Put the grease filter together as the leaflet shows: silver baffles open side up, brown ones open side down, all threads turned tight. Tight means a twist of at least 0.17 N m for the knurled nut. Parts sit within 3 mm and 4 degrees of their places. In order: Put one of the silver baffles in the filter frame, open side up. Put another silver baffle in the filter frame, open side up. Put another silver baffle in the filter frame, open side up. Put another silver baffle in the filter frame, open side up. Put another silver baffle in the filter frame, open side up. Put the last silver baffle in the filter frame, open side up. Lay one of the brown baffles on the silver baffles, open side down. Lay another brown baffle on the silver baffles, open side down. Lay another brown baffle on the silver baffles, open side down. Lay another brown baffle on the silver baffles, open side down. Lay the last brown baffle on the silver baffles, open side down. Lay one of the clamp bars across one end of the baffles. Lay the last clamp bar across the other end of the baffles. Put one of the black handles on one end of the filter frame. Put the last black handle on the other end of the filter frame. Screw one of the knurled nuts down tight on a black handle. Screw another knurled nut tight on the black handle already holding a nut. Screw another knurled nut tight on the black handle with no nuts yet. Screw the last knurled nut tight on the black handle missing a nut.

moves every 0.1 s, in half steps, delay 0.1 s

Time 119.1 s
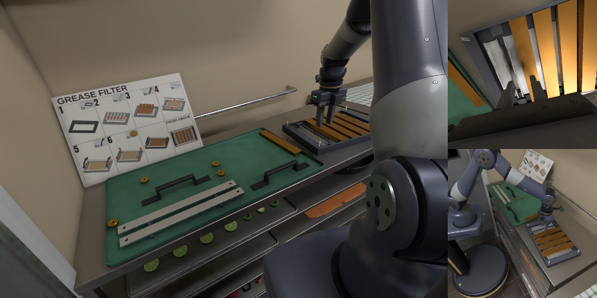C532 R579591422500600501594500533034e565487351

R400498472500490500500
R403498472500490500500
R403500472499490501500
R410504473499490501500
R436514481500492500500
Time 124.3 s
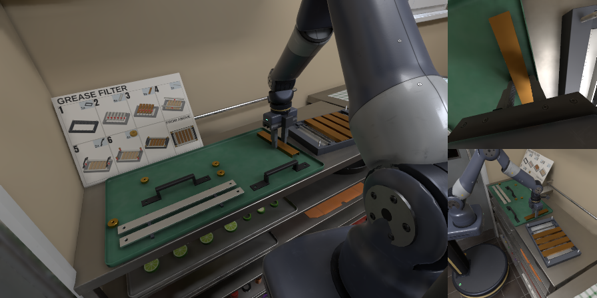C532 R539603413500600501589500545032e545486351

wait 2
R503480500
R507460501
R526440505501504501500
R546432507501506501500
R570444510503508503500
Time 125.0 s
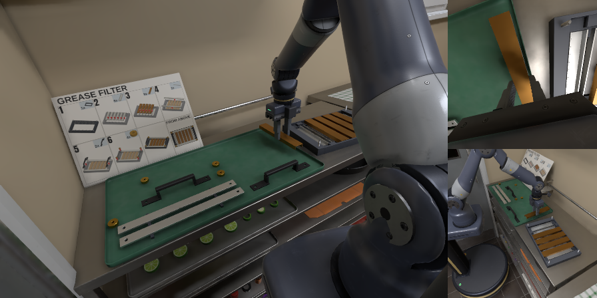C532 R542594414499600501590500543031e547483348

R585464514504510501500
R594484517503510500500
R590498518503510500500
R588512517504510501500
R578522513504510501500
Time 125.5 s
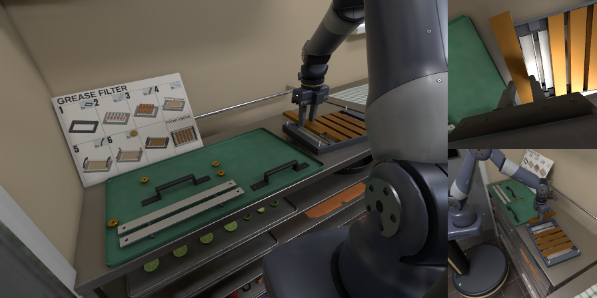C532 R566588419498600504594500535031e558481346

R554530509
R528532505501502499500
R513520501501502499500
hold
hold
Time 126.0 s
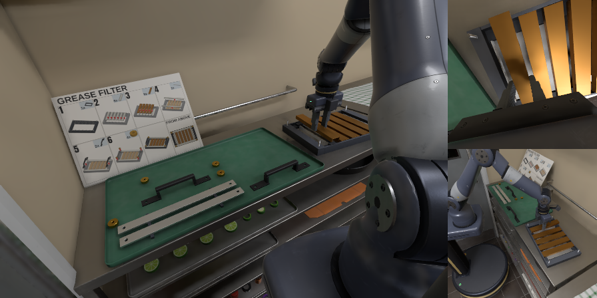C532 R577595421498600506595500531031e564486350

hold
hold
R499498499
R497498497
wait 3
R501508499
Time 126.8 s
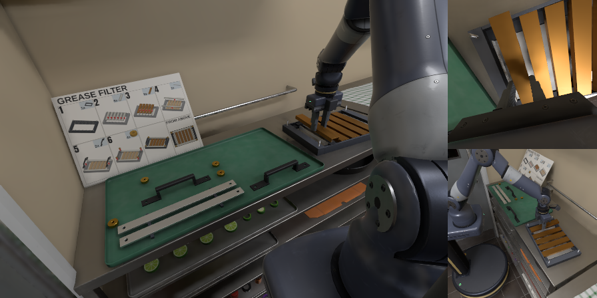C532 R576595420498600506595500531031e564485350

R501516499
R500518497
R501514496499500499500
R501514496494500497500
R500514497490500496500
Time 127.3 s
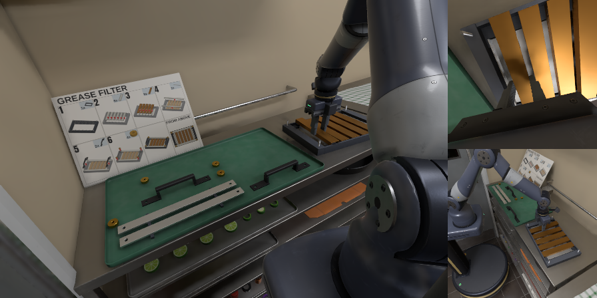C532 R576599420499600504595500531031e564488353

R500510500
hold
hold
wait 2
R500500497500500500510
hold
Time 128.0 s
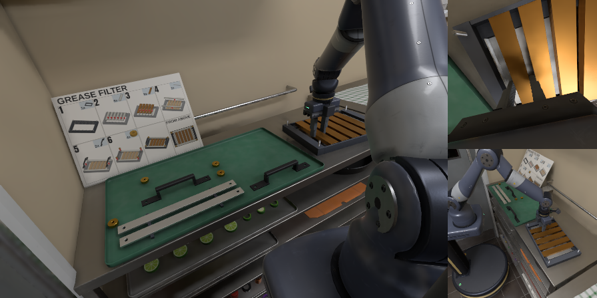C532 R576601420500600500595499531032e564490354

hold
hold
hold
R503498500500500500493
hold
hold
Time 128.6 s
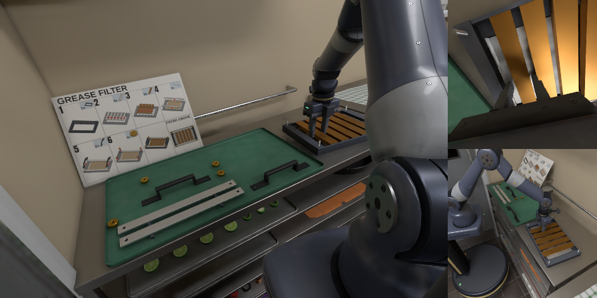C532 R576601420500600500595500531036e564490354

hold
hold
R500478497
R494458495500502500500
R471448481500510500500
R445450465500520500500
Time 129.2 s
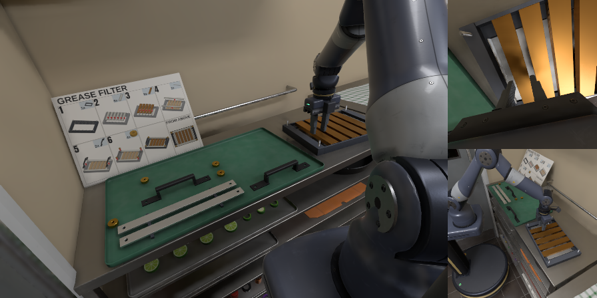C532 R576597420500600500595500530034e563488352

R425470452500526500500
R415488445500530500497
R415498445500530500500
R413500444499530501500
R413500444499530501500
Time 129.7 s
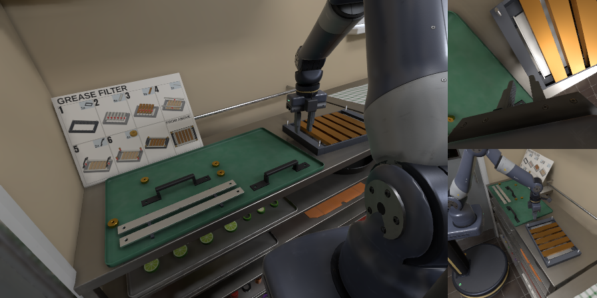C532 R556590408501600500600499506031e553477341

R415498445500530500500
R415498445500532500500
R412498445500532503500
R413498446500530503500
R412500445500532500500
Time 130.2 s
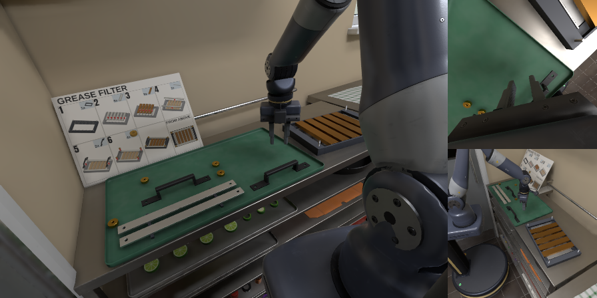C532 R531590393500600500597500477031e543472332

R413500444500532500500
R413498444499532501500
R415498448500530503500
R413500446500530503500
R413500446499532501500
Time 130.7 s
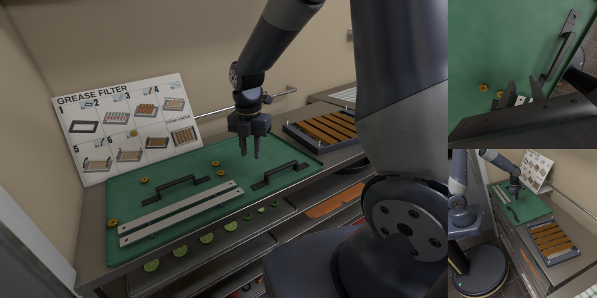C532 R506590378500600500586500449031e533470325

R413498446500532500500
R415498448501530501500
R415498448500530503500
R413500446499532501500
R415500448499532501500
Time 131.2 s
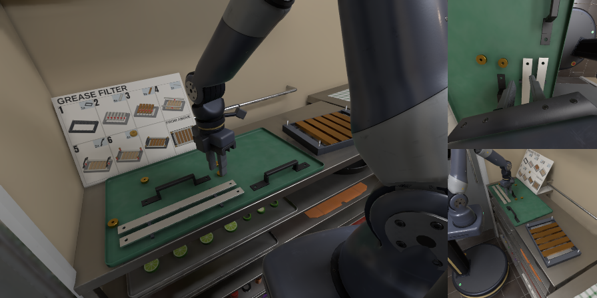C532 R482590362500600501567501426031e523470319

R415500448500532503500
R423504453500528500500
R442514465500520500500
R467522480500512503500
R487516491500506503500
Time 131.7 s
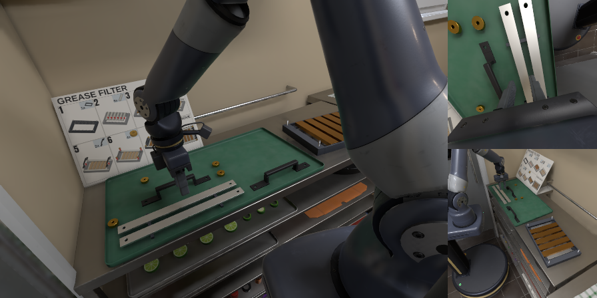C532 R460591349500600501545501411031e512474315

hold
R501498499
hold
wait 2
R504500501
hold
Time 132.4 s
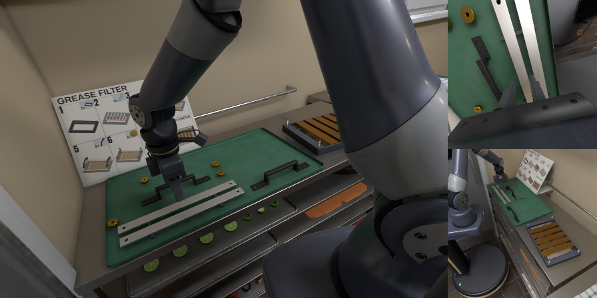C532 R458593348499600501543501410031e510475315

R504498501
R503498500
hold
hold
R501510499
R501522499
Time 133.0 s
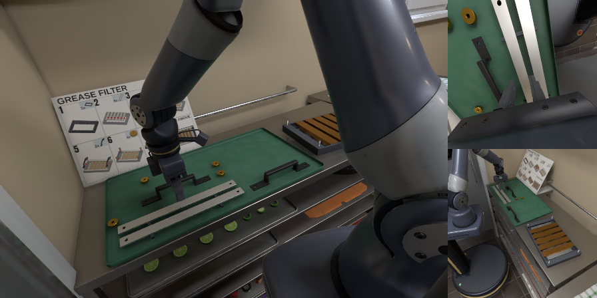C532 R458593348499600501543501410031e510475315

R500532500
R501534501
R503528500
R503520500
R501510499
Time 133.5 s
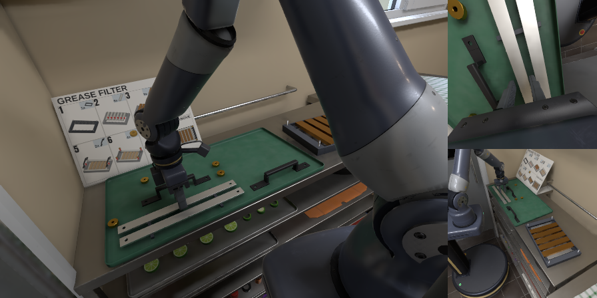C532 R458602348499600501543501410031e505479318

hold
R501500499
R501500501500500500481
hold
hold
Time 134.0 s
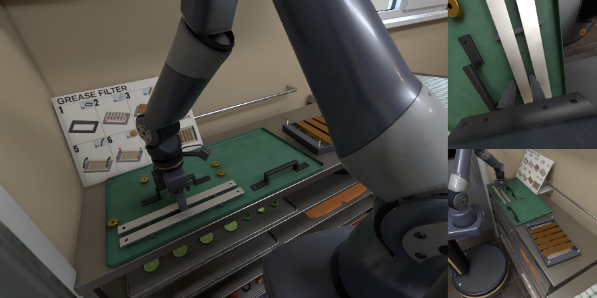C532 R458603348499600501543501410027e505479319

R501498499
hold
hold
R506476503
R513454507
R533440523500502500500
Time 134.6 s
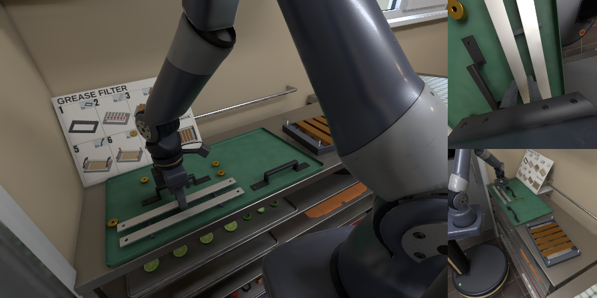C532 R459600349499600501543501410023e506478318

R554436539
R570452554500502500500
R580472561500502500500
R586486566500502500500
R584496565
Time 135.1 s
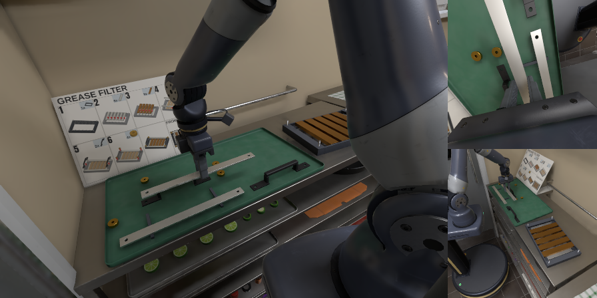C532 R476588362499600500542501409023e520471318

R584500565501504499500
R584498565
R586498566
R587500568500502500500
R586500566
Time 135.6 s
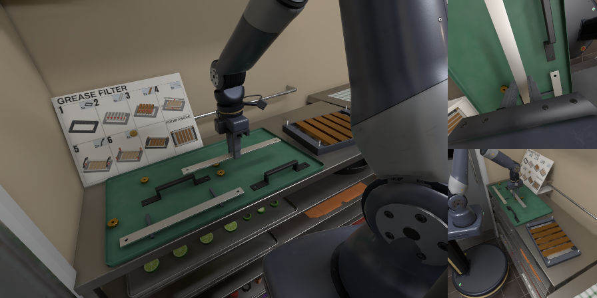C532 R499588381499600501540501408023e530471325

R586498569501504499500
R587498568
R586498566501502499500
R586500566
R584500568500502500500
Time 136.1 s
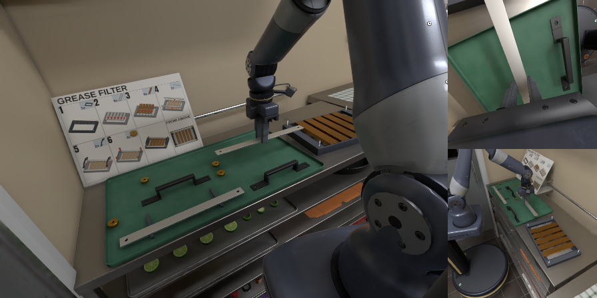C532 R523588400499600501537501407023e539474335

R583500566500504500500
R586498566
R586498566501502499500
R581498565501502499500
R583498566501502499500
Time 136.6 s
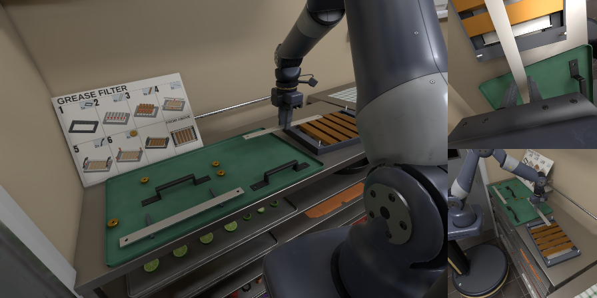C532 R546588418499600501535501406023e548481346

R586498566501504499500
R584498565
R581500565501502501500
R581500565501502501500
R580500561501502499500
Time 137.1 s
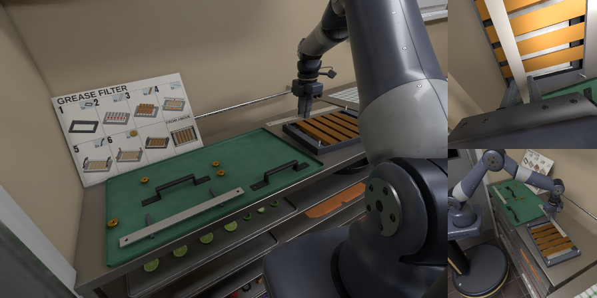C532 R569588437499600501533501406023e559493358

R576502557501502499500
R570506554501502499500
R554514542501502499500
R538518530
R517510514
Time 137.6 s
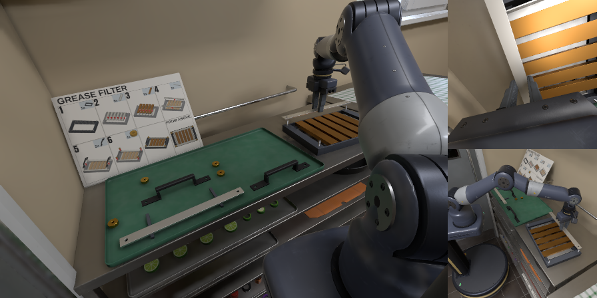C532 R587591451500600501531501405023e569513369

R506502503
hold
hold
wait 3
R497496497
hold
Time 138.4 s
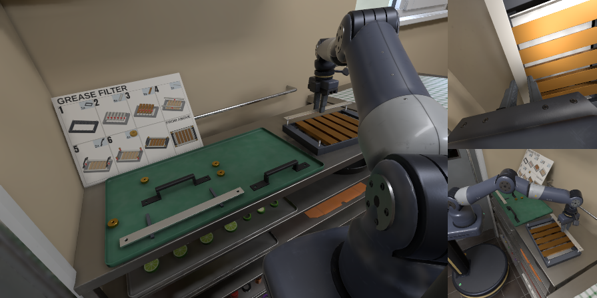C532 R589592453500600501531501405023e571517371

hold
hold
R500508500
R500518500500502500500
R500522497
R500520497
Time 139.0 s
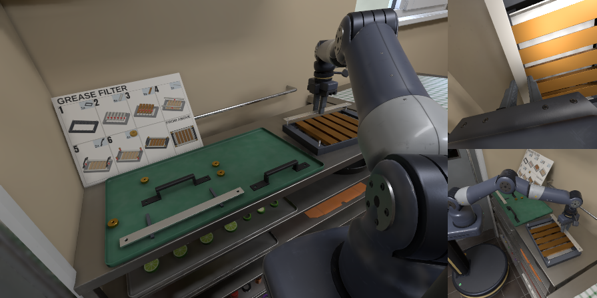C532 R589594453500600501531501405023e570517371

R500518497
R500518497
R500510497
hold
hold
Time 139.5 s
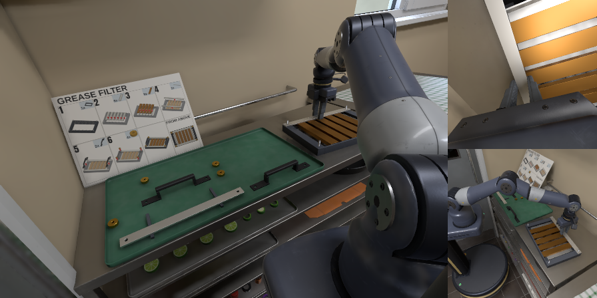C532 R589599453500600501530501405023e571519372

R500498500500500500510
R500498500500500500506
hold
hold
R500498497
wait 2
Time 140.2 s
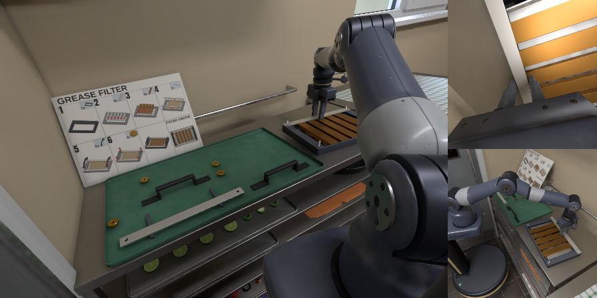C532 R589599453500600501530501405029e571519372

R493480490
R482462481
R459458462501498501500
R437466441
R425476430500498500500
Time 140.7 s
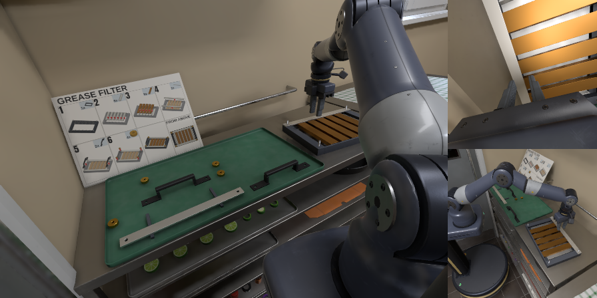C532 R582592447500600502531502405029e568510368

R420488425499496499504
R423496428
R420496425499498501500
R423498428499498501500
R421498426
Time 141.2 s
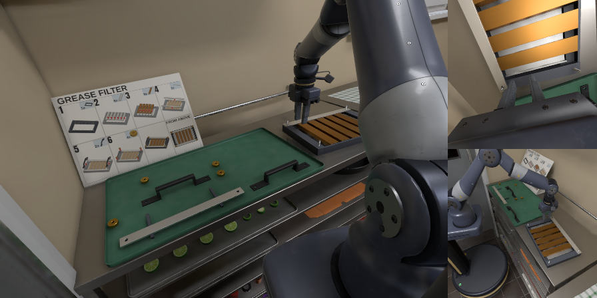C532 R560590427500600501533501406029e557489355

R423498428500498500500
R424498429500496500500
R421498426
R425498428499498501500
R424498426
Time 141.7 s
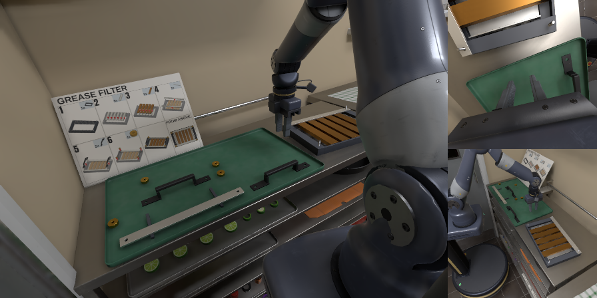C532 R538590407500600501536501407033e547478342

R421498426499498501500
R424498429499496501500
R423500428
R423500428500498500500
R421498429500498500500
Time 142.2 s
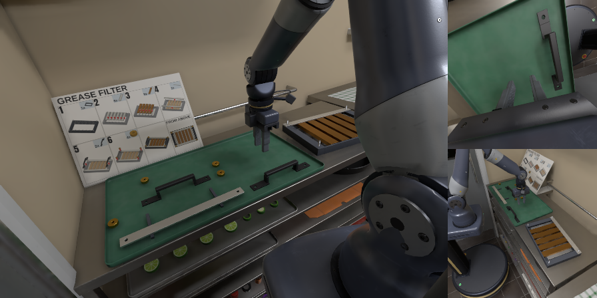C532 R516590387500600501538501407033e538472331

R424498429499498501500
R425498430499498501500
R423500428499496501500
R424498429
R421498429
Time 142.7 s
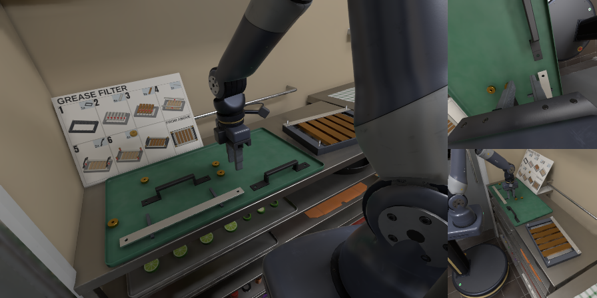C532 R492590366500600501540501408033e528469319

R421500429499498501500
R424500432
R427500435500498500500
R430504437501496501500
R437508441
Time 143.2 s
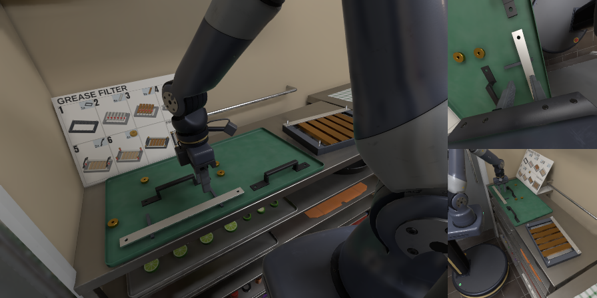C532 R473590349500600501542501409033e521470313

R450514454499498501500
R466518469
R484512485
hold
hold
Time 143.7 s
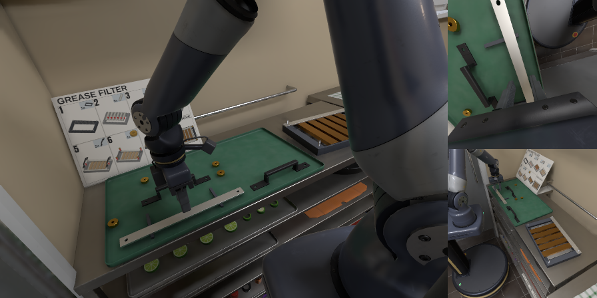C532 R463594339500600501543501410033e513472311

hold
hold
hold
R504500501
hold
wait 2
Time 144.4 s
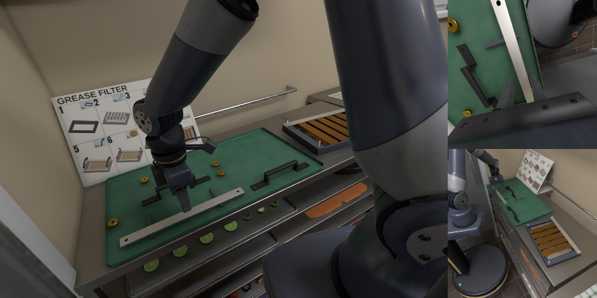C532 R463594339499600501543501410033e513472311

R501510499
R500522500
R501530501
R503532500
R503528500
R501522499
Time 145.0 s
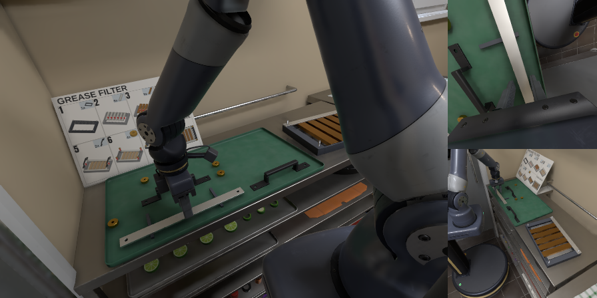C532 R463600340499600501543501410033e509475313

hold
R503502500
hold
R500500500500500500479
hold
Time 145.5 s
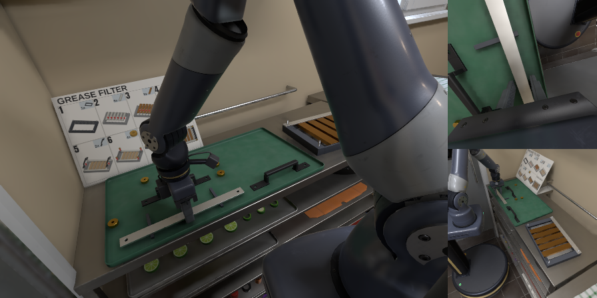C532 R463603340499600501543501410033e508476314

hold
R503498500
hold
hold
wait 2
R507476501
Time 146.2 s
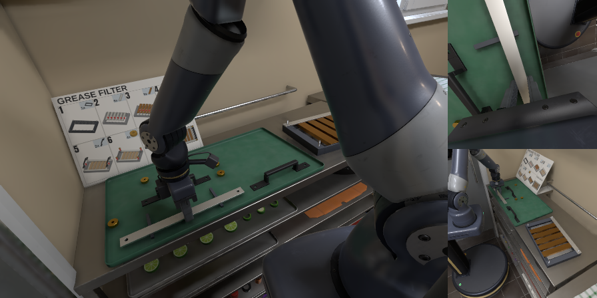C532 R463603340499600501543501410023e507476314

R514454505
R536440517
R560438529500502500500
R583450540500504500500
R593472543
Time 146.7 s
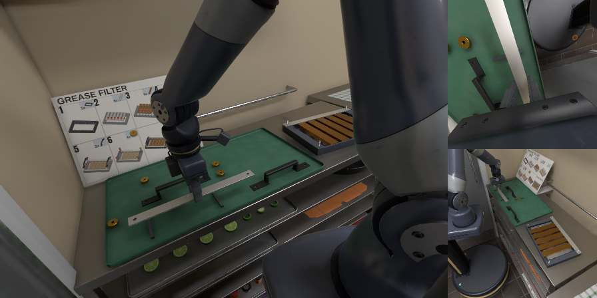C532 R473590345499600501542501409023e518470311

R598488545499502499500
R599496546
R601500547501502499500
R598500548501504499500
R598500548
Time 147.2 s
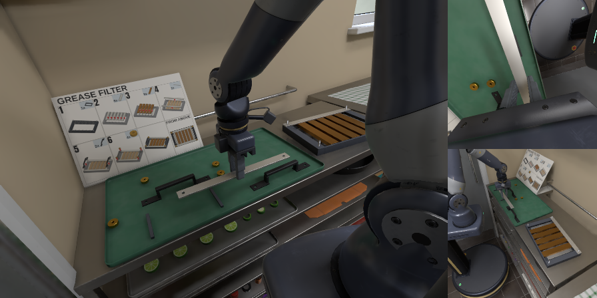C532 R500588358499600500540501408023e533466312

R599500549501502499500
R598498548501502499500
R599498549501504499500
R596500549
R599500549501502499500
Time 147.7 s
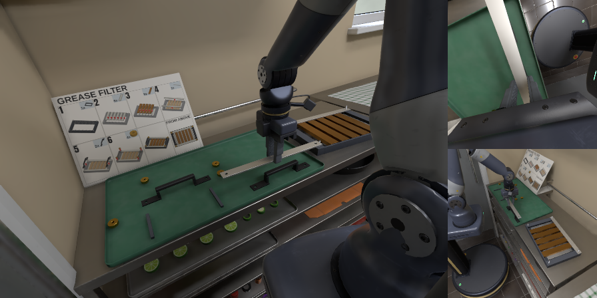C532 R527588371499600501537501407023e542465316

R598500548
R598500548500502497500
R599500549500504497500
R598500550
R598500550500502500500
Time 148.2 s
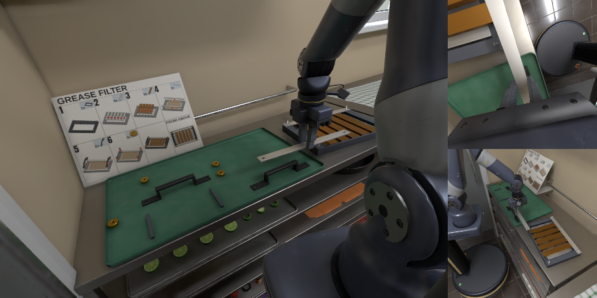C532 R553588384500600500535501406023e551468324

R599500549500502500500
R599500549501504499500
R595502548
R594502546501502499500
R594502546
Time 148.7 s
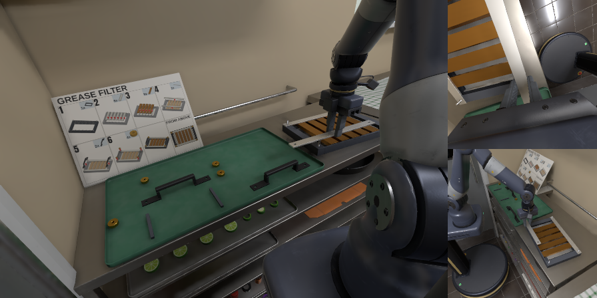C532 R583588399500600501533501406023e565475336

R589504545501502499500
R582508541
R565514530500502500500
R546518521
R522512509501502499500
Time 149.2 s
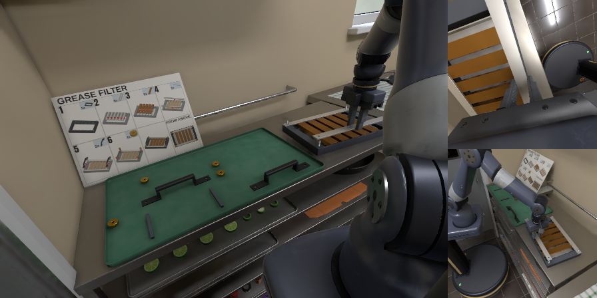C532 R602591408499600501531501405023e574482343

R506502503
hold
hold
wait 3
R497498497
hold
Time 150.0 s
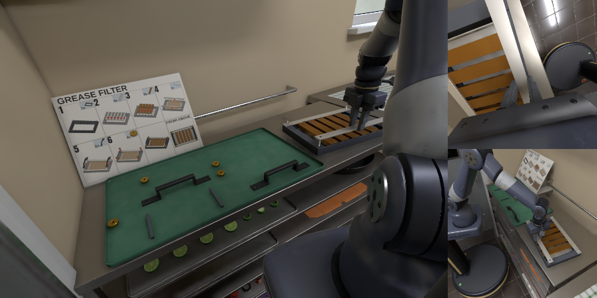C532 R603592409500600501531501405023e576484345

hold
hold
R500508497
R500518497
R500520497
R499520499
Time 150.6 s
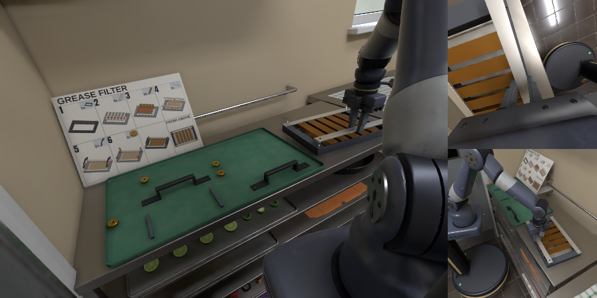C532 R603594409500600501531501405023e576485345

R499520499
R499518499
R501510499
hold
hold
